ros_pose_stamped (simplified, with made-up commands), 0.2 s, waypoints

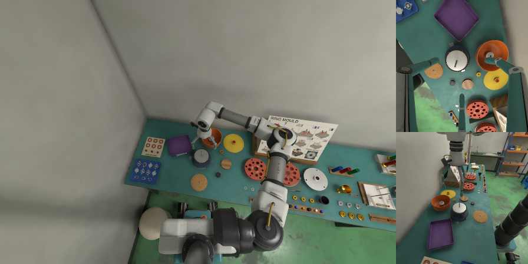R 501 -43 245, 1 0 -100, 46 -89 0, 132, tips 0 -72 200, 62 36 200, -63 36 200. Base. Camera 43 -7 1226, 48 0 -88, -1 -100 0
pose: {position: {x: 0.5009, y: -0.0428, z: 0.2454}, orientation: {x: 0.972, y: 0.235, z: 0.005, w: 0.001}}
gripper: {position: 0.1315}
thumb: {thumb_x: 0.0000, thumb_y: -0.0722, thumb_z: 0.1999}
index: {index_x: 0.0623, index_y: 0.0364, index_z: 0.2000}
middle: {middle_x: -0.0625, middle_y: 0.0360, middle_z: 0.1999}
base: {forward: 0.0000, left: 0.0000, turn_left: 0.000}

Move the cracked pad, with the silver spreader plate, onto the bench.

pose: {position: {x: 0.4796, y: -0.0316, z: 0.2104}, orientation: {x: 0.972, y: 0.235, z: 0.001, w: -0.001}}
gripper: {position: 0.1290}
thumb: {thumb_x: 0.0000, thumb_y: -0.0702, thumb_z: 0.1999}
index: {index_x: 0.0593, index_y: 0.0344, index_z: 0.2000}
middle: {middle_x: -0.0595, middle_y: 0.0340, middle_z: 0.1999}
base: {forward: -0.0002, left: -0.0001, turn_left: 0.000}
